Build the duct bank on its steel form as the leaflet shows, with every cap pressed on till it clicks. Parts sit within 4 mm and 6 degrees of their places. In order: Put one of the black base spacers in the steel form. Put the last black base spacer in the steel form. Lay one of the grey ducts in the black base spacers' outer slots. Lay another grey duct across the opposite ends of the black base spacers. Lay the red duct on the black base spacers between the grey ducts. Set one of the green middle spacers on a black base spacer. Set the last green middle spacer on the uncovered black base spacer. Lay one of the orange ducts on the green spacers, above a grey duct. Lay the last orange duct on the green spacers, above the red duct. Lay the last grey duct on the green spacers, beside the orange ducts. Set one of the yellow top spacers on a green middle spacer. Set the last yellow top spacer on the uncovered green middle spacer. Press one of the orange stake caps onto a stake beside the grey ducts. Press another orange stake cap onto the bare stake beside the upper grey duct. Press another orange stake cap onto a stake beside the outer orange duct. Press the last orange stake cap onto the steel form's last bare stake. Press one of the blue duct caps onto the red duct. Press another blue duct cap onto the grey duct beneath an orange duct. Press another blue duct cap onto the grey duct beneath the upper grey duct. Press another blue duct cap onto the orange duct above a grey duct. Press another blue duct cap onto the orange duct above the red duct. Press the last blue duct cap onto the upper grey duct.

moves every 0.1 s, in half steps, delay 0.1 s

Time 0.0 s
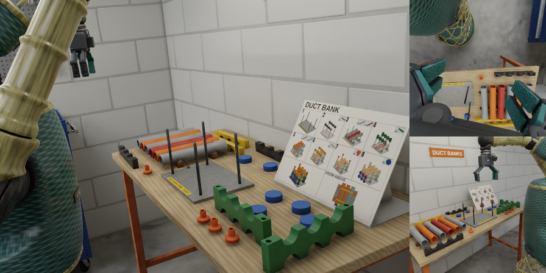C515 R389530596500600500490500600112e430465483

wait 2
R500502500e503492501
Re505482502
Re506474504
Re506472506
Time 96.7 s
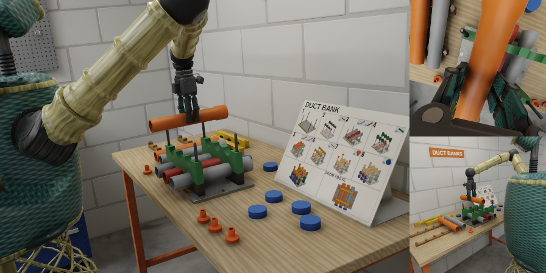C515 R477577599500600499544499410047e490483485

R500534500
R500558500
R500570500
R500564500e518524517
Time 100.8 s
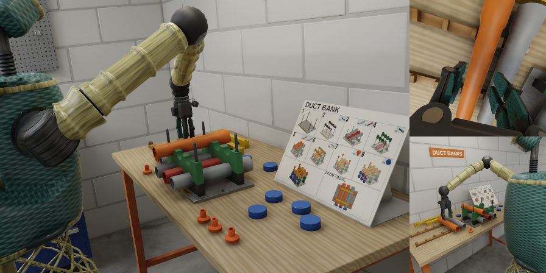C515 R467610660500600500544500410054e488497555

R500528500
R500540500
R500548500
R500544500
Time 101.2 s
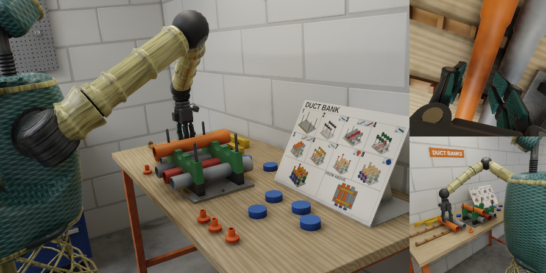C515 R467617660500600500544500410054e488500556

R500534500
R500522500
R500516500
hold
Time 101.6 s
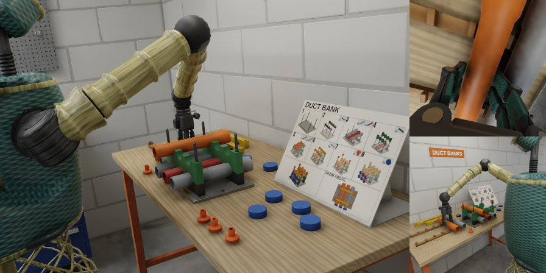C515 R467624660500600500544500410054e489504559

R498502501
R498500501500500500485
hold
hold
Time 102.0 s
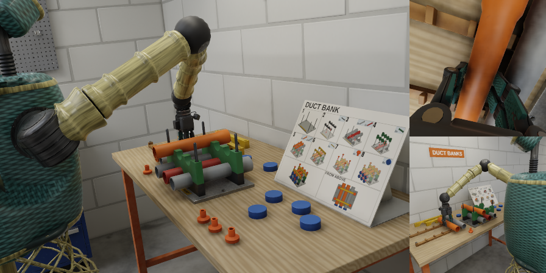C515 R467625660500600500544500410047e489504559

hold
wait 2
R500482500
R500462500
R500444500
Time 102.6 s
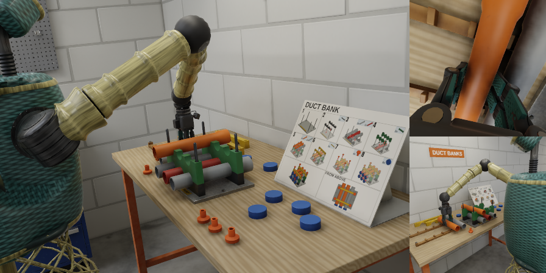C515 R467621660500600500544500410047e489502558

R500432500
R502428493
R504424480
R507406464
